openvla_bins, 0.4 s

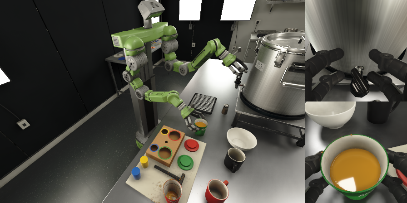R 304 154 883, 65 73 -22, -71 47 -53, 72, tips 18 -46 147, 18 42 147, -18 40 147, -18 -42 147. L 587 -196 896, 75 67 -2, -51 55 -66, 33, tips 18 25 146, 18 -25 147, -18 -25 147, -18 25 147. Base. Camera 751, -8 -79 -60

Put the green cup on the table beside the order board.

128 128 128 128 128 128 176 128 120 128 128 138 128 128 139 128 128 119 128 128 128 128 128 128 128 68 128 128 128 128 128 128 128 128 128 128 128 128 128 128 128
